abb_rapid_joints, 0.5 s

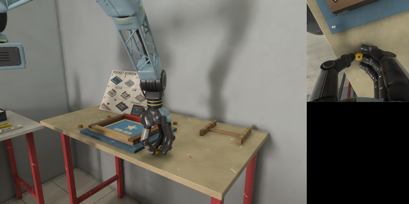R joints 63 77 46 110 87 -44 -139, 584 -241 31, 2 0 -100, 100 4 2, 20, tips 0 -19 175, 30 15 177, 0 24 179, -30 15 177. Torso joints 776. Camera 169 -948 433, 48 84 -25, 86 -50 -2
MoveAbsJ [63.3,77.3,46.1,110.0,86.7,-43.6,-138.7], vmax, fine, tool0;
g_MoveTo 19.7;
Set_thumb [0.0,-19.3,175.4];
Set_index [30.3,14.8,176.9];
Set_middle [0.0,23.8,178.8];
Set_ring [-30.3,15.2,177.1];
Set_torso [776.1];

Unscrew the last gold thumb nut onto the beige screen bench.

MoveAbsJ [63.0,77.7,45.7,109.7,86.2,-43.4,-138.5], vmax, fine, tool0;
g_MoveTo 5.0;
Set_thumb [0.0,-15.5,174.5];
Set_index [30.3,15.1,177.0];
Set_middle [0.0,16.0,176.9];
Set_ring [-30.3,14.8,177.1];
